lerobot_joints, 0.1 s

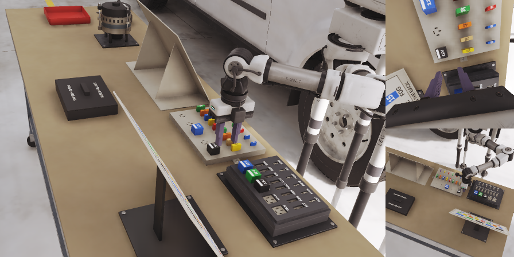R joints -68 104 84 111 75 91 46, 684 88 71, 0 0 -100, -100 0 0, 38. Torso joints 588. Base. Camera 1222 896 687, -40 -75 -52, -90 42 9
{"j1.pos": -68.4, "j2.pos": 104.1, "j3.pos": 83.7, "j4.pos": 111.2, "j5.pos": 74.7, "j6.pos": 90.9, "j7.pos": 46.5, "grip.pos": 34, "t1.pos": 588.1, "forward.pos": 0.0, "left.pos": 0.0, "turn_left.pos": 0.0}

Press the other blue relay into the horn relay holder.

{"j1.pos": -62.3, "j2.pos": 105.0, "j3.pos": 84.0, "j4.pos": 111.9, "j5.pos": 73.9, "j6.pos": 89.9, "j7.pos": 39.8, "grip.pos": 34, "t1.pos": 588.1, "forward.pos": 0.0, "left.pos": 0.0, "turn_left.pos": 0.0}
